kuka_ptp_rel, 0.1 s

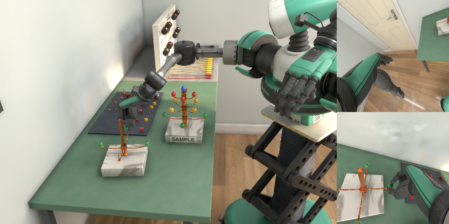R joints 99 50 -89 93 -130 87 -71, 639 -280 934, 22 12 -97, 51 -86 1, 4, tips 15 34 124, 15 61 125, 7 45 63, -10 42 56, -22 42 51. L joints 104 69 -41 121 89 -111 47, 401 269 1187, 0 0 -100, -100 0 0, 96, tips 15 12 123, 21 -106 124, 4 -106 125, -13 -107 122, -28 -104 102. Torso joints 204. Base. Camera 996 698 1537, -43 -77 -47, -86 51 -6

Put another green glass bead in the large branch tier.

R: PTP_REL {A1 -0.34, A2 0.14, A3 -0.13, A4 0.12, A5 -0.25, A6 -0.31, A7 0.23}
R: GRIP(0.0)
